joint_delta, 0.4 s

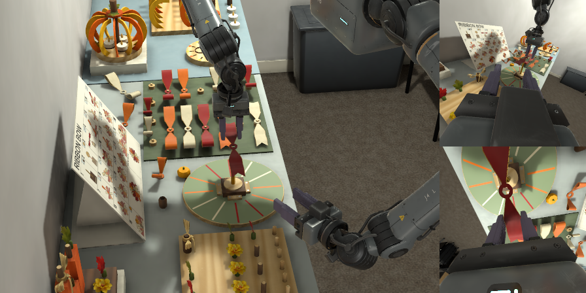R joints 76 26 -111 116 -71 -22 -77, 313 -100 147, -1 0 -100, 97 -25 0, 34. L joints -7 77 -53 99 16 59 44, 317 284 221, 33 -95 -1, -95 -33 -1, 49. Torso joints 735. Base. Camera 838 1339 1255, -26 -76 -60, -94 34 -2

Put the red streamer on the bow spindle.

R485477499463514495484490 B500500500
